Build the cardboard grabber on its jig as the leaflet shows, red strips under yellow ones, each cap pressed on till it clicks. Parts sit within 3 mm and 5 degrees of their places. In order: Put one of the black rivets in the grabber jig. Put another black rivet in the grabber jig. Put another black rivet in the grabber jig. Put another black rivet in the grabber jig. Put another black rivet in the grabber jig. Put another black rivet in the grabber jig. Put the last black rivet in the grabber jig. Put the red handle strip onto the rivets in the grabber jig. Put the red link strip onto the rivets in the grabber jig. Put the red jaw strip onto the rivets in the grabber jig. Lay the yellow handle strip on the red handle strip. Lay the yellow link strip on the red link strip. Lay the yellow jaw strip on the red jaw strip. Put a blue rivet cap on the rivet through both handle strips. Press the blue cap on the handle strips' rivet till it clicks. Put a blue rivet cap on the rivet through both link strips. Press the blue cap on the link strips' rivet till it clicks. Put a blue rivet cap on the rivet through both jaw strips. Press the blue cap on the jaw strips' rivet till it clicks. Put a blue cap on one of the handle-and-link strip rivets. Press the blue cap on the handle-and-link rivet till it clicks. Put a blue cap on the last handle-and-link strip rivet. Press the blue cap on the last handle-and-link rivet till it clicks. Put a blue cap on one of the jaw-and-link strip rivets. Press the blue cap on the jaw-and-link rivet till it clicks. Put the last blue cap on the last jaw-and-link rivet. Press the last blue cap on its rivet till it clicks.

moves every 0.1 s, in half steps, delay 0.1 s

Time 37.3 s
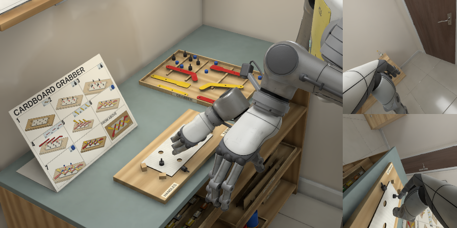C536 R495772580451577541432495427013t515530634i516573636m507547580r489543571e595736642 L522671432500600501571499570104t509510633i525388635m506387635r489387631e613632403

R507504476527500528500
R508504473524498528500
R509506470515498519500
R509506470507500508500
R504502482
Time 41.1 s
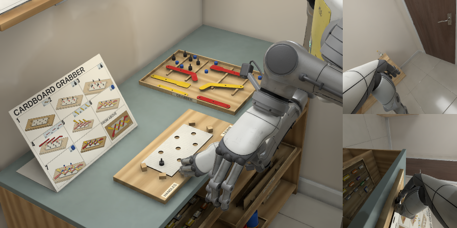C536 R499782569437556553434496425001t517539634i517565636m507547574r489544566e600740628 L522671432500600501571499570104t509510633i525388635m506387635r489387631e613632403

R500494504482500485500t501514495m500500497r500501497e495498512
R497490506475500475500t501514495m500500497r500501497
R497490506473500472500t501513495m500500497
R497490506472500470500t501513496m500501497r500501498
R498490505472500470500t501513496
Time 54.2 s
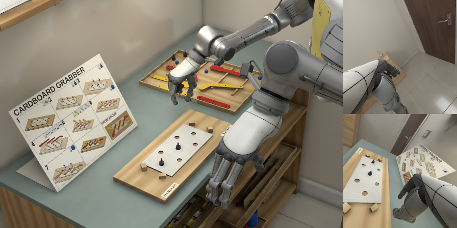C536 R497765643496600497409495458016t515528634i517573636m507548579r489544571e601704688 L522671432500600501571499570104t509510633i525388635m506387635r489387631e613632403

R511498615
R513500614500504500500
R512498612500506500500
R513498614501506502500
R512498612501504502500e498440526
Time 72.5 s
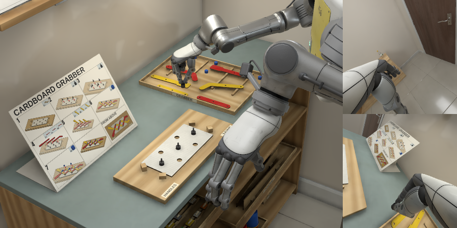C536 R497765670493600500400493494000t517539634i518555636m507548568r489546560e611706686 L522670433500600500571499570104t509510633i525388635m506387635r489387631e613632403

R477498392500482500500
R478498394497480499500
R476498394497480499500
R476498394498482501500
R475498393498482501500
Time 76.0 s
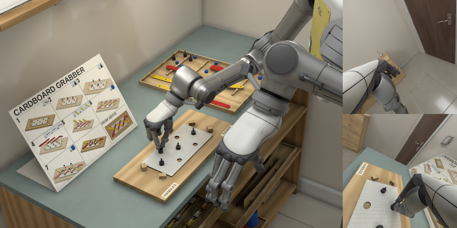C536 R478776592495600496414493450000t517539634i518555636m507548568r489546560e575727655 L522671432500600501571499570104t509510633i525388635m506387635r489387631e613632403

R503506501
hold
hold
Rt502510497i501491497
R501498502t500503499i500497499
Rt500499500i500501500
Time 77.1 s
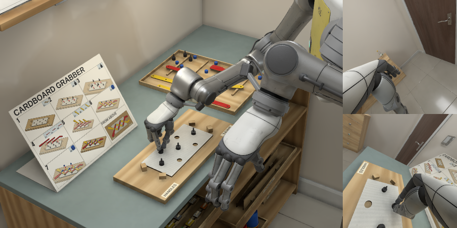C536 R478778592495600496414493450000t516536634i518556636m507548568r489546560e576727655 L522671432500600501571499570104t509510633i525388635m506387635r489387631e613632403

R504480503t499491500i498516498m500499507r500499506
R504466507t498490500i498515500m500500506r500499506
R506448524500502500500t499494500i499508501m500500503r500499506
R509438545500506500500t500498500m500500502r500499505
R515452576500510500500t500501500m500500502r500498504
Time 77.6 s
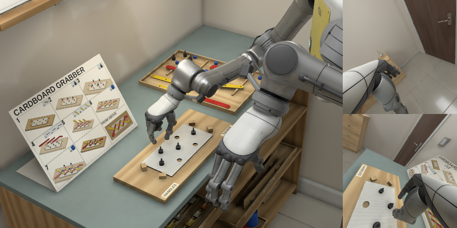C536 R479770595494600496413493451018t515526634i516573635m507548574r489545567e576725658 L522671432500600501571499570104t509510633i525388635m506387635r489387631e613632403

R521474600500512500500t500503500m500501504r500499503
R524490613500514500500m500500502
R522496614500516500500m500500502
R520500615500516500500m500500502
R522500614500514500500
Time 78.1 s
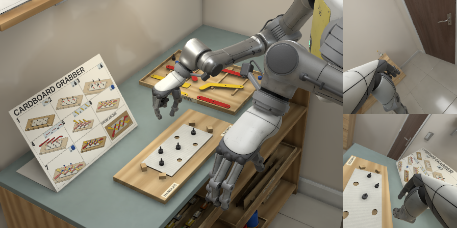C536 R484764621494600496408493462015t515529634i516573635m507547578r489543571e587719672 L522670432500600501571499570104t509510633i525388635m506387635r489387631e613632404

R522500614500514500500m499500502
R522498614502516499500
R522500614502516499500
R522500614500514500500
R522500614501514502500
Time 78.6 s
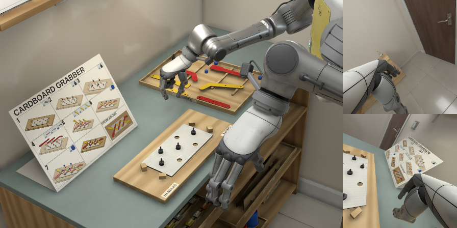C536 R489765651494600497404493474015t515529634i516573635m506547580r489543571e599709684 L522671432500600501571499570104t509510633i525388635m506387635r489387631e613632403

R522498614502516499500
R522498614502516499500
R521498612500516500500
R522500614501516502500
R522498614503514501500
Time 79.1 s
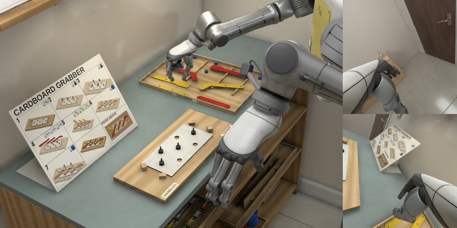C536 R494765680493600498401493488015t515529634i516573635m506547580r489543571e607698692 L522670433500600501571499570104t509510633i525388635m506387635r489387631e613632403

R522500614502514499500
R521498612502516499500
R521498612502516499500
R523498611502516499500
R523498611500514500500
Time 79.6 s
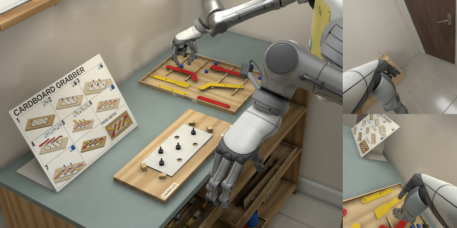C536 R500765709494600499400494501015t515529634i516573635m506547580r489543571e610688698 L522670433500600501571499570104t509510633i525388635m506387635r489387631e613632403

R521498612501514502500
R520498615503516501500e483480510
R521500612502516499500e477492504
R521506605502514499500e469500501
R518514595502514499500
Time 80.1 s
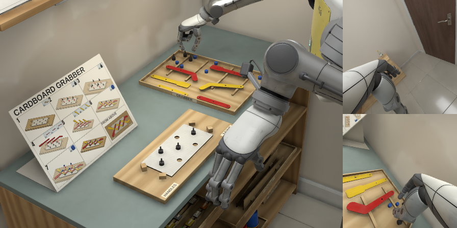C536 R505765738493600500401493514015t515529634i516573635m506547580r489543571e606681701 L522670433500600500571500570104t509510633i525388635m506387635r489387631e613632403

R516532574502512499500
R510542551502510499500
R506546527
R503538510
R503520501
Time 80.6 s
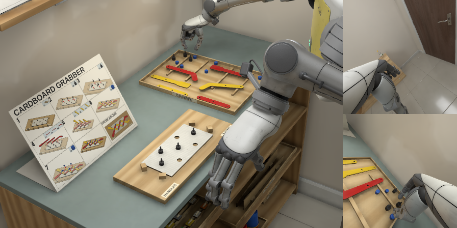C536 R508773753494600501403494522015t515529634i516573635m506547580r489543571e596687698 L522670433500600500571500570104t509510633i525388635m506387635r489387631e613632403

R502506499
hold
R501498497
hold
hold
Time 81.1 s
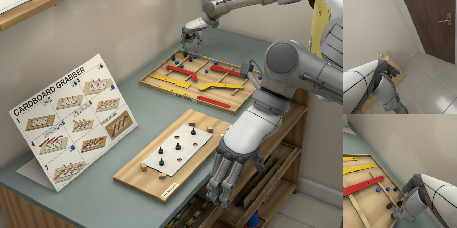C536 R508776753494600501403494522015t515529634i516573635m506547580r489543571e595689697 L522670433500600500571500570104t509510633i525388635m506387635r489387631e613632403

hold
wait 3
R503496496
hold
hold
hold
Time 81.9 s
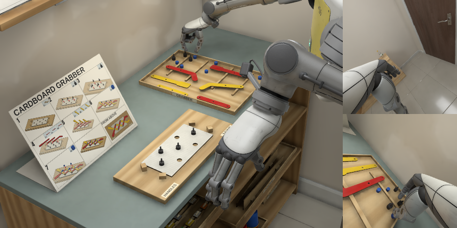C536 R508776753494600501403494522015t515529634i516573635m506547580r489543571e595689697 L522670433500600500571500570104t509510633i525388635m506387635r489387631e613632403

R498508492501502502500t500502500i500496500
R496518484499502503500t501504500i500495500
R498522485i500495500
R501516493t500503501i500495500
R501510497t500503501i500495500
R502506499t500503500i500494500
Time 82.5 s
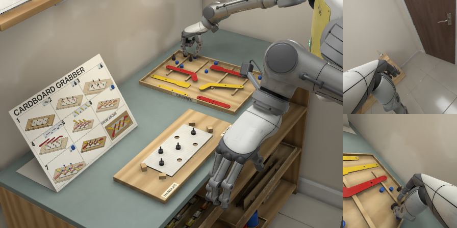C536 R507780751493600501403493523009t516533634i517568636m506547580r489543571e594691696 L522670433500600500571500570104t509510633i525388635m506387635r489387631e613632403

R502502499t501506500i501494500
R502500499t501506500i501494500
Ri501494500
Rt501505500i501494500
Rt501506500
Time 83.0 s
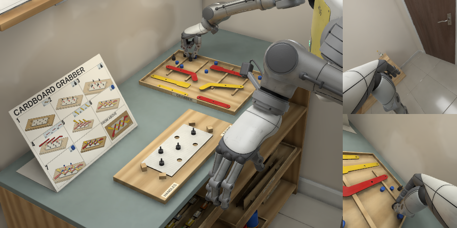C536 R507781751493600501403493523000t517539635i518559636m506547580r489543571e593692695 L522670433500600500571500570104t509510633i525388635m506387635r489387631e613632403

Rt500504498i500495498
Rt501508497i501492497m501500498r500500498
Rt501513495i501489496m501500496r500500497
R502494499t502515495i502492497r500500497
R502478499t502511497i501497499m500500497r500500497
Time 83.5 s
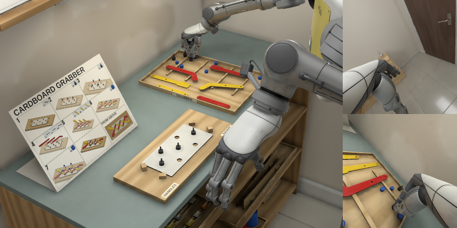C536 R507781751493600501403493523000t516538635i518554635m507547578r489544570e593692695 L522670433500600500571500570104t509510633i525388635m506387635r489387631e613632403

R502458495500498500500t501508498i500500499m500500497r500500497
R503436480500488500500m500500497r500500497
R499424462500480500500t502509497m500500497r500501497
R497436433500474500500e543448524
R494456407500470500500t502511497i501498499m500500498r500501498e537458518
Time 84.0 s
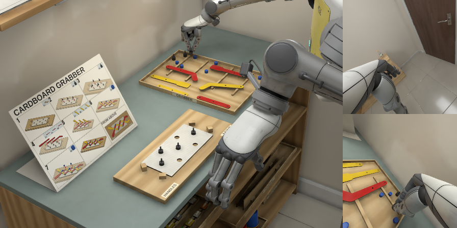C536 R507770747493600501401493516000t516538635i518554635m507548573r489544565e601685700 L522670433500600500571500570104t509510633i525388635m506387635r489387631e613632403

R495478391498470501500t502512496i501496498m500500498r500501498e531474510
R493492385498470501500t502513496i501495498m500500497r500501498
R493498385498470501500t502514495i501494497r500501498
R493498385498468501500t502515495i501493497m500501498r500501498
R495498384498468501500i501493497m500501498
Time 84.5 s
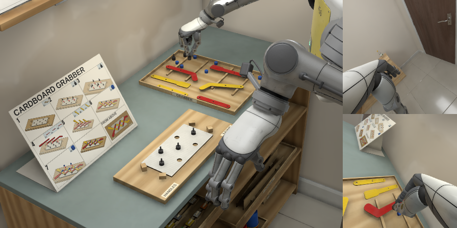C536 R505765721493600500401493490000t517539634i519554635m507548570r489546562e608678702 L522670433500600500571499570104t509510633i525388635m506387635r489387631e613632403

R493498385497470499500t501513496i501491496
R493498385497470499500t501513497
R492498386498470501500t501513497
R493500388498468501500t501512497i501494498
R493498388500468500500t501508498i500499500m500499503r500499502
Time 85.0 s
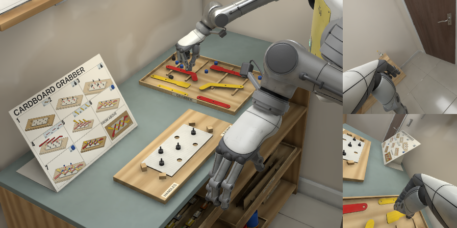C536 R502765692493600498407493464000t517541635i519551634m507549568r489546561e608680701 L522670433500600500571500570104t509510633i525388635m506387635r489387631e613632403

R494498387499470498500t501507498i500500501m500499506r500498505
R494498387497470499500t501506499i500499500m500499507r500498506
R493498388498470501500t501507498i501495498
R494498389498470501500t501506498i501495498
R494498389500470500500t501505498m500500499r500501500
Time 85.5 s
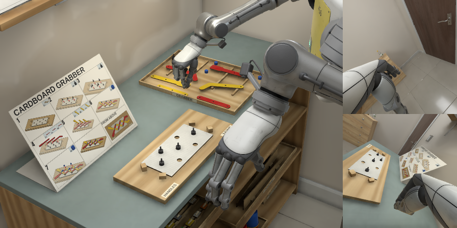C536 R500765663494600496420493440000t517544635i518556636m507547575r489544566e602687699 L522670433500600500571500570104t509510633i525388635m506387635r489387631e613632403

R494498389500470500500r500500499
R494498389497470499500i501495499
R494498389497470499500t501504499r500500499
R494498389500470500500i501495499
R494498389500470500500
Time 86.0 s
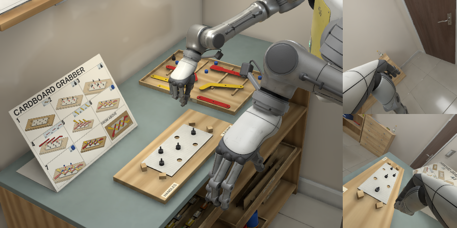C536 R498765634496600495439493421000t517544634i518556636m507547574r489544566e590695694 L522670433500600500571500570104t509510633i525388635m506387635r489387631e613632403

R494498389498470501500
R494498389498470501500i500497499
R494498389498470501500
R492498390500470500500t501504498
R493504396499472498500i501498499
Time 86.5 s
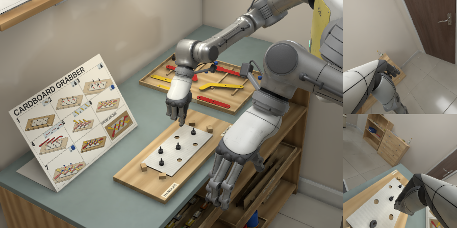C536 R496765605497600494463493408000t517543635i519555636m507547574r489545565e574703683 L522670432500600500571499570104t509510633i525388635m506387635r489387631e613632403

R495512404499474498500t501504498m500500501r500500501
R498528426498478501500t501504499
R500538450498482501500t501504499i499500500m500500502
R502540474498490501500r500500501
R500534488i500501500
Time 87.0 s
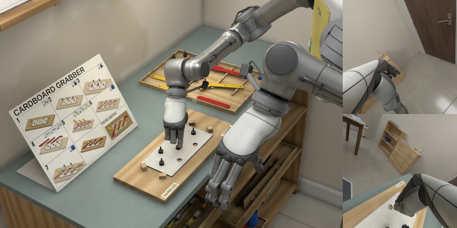C536 R494769584499600493482493402000t517541634i519553635m507547575r489545566e559709670 L522671432500600501571499570104t509510633i525388635m506387635r489387631e613633404

R502520499t501505498i501499499
Rm500500499
Rt501503499i500501500
Rt501504499i500501500
Rr500500499
Rt501505498
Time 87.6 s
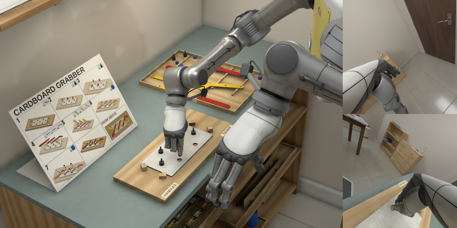C536 R494775581499600493485493401000t517541634i519553635m507547575r489545566e559711668 L522671432500600501571499570104t509510633i525388635m506387635r489387631e613633404

hold
R502498503t501504498
Rm500500499
hold
hold
Rr500500499
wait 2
Rt500502499i500504500r500500501
Rt499494500i499512502m500500503r500499503
Rt498486500i498522502m500500505r500499505
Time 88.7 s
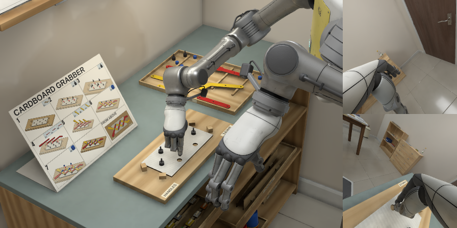C536 R494775582499600493485493401000t517540634i519553635m507547574r489545566e559711668 L522671432500600501571499570104t509510633i525388635m506387635r489387631e613633404

Rt497484500i497525501m500500506r500499505
Rt498489500i498516499
Ri499506498
Rt500500501
hold
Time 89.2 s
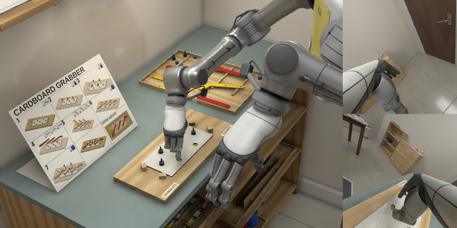C536 R494775582499600493485493401021t514525634i517576636m507547580r489543571e559711668 L522671432500600501571499570104t509510633i525388635m506387635r489387631e613633404

Rt500502500i499499500
hold
hold
R504480507
R503462514500506500500
R503454526500520500500e527496519
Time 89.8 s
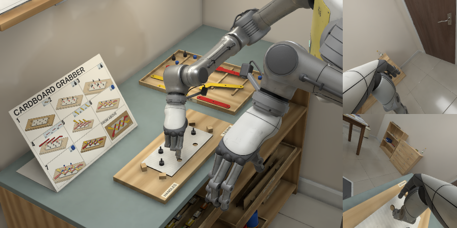C536 R494773582499600493484493401018t515527634i516576636m507547580r489543571e559710669 L522671432500600501571499570104t509510633i525388635m506387635r489387631e613633404

R504462537500532500500t500501500e547506522
R507472546500538500500
R508482552500540500500
R508490555500540500500
R506496556500540500500
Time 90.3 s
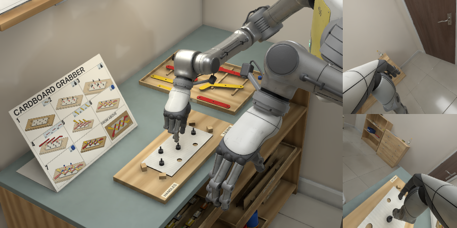C536 R495765593497600493456493410018t515527634i516576636m507547580r489543571e570711675 L522671432500600501571499570104t509510633i525388635m506387635r489387631e613632404

R506498556503538501500
R506500556503538501500
R505500554500540500500
R507500553500540500500
R508500555501538502500
